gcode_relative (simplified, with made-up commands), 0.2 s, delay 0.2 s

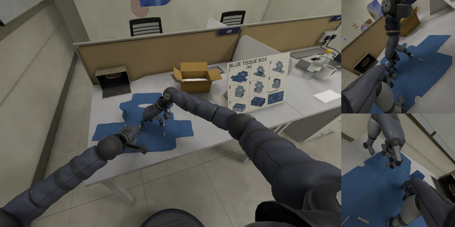R 590 -14 14, 1 -1 -100, 19 98 0, 59, tips 13 -3 124, 12 97 124, 6 44 73, -10 41 65, -22 40 58. L 487 63 44, 16 -6 -99, -92 36 -17, 29, tips 16 -17 107, 16 -77 108, 6 -44 74, -10 -40 66, -21 -39 59. Base. Head -12 48. Camera 125 -16 606, 66 -14 -74, -21 -98 0

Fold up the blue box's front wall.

T1 G91 G1 X0.0 Y0.0 Z0.0 A0.0 B0.0 C0.0 S58.3
T2 G91 G1 X-8.1 Y1.4 Z-14.1 A0.9 B2.6 C0.3 S28.6
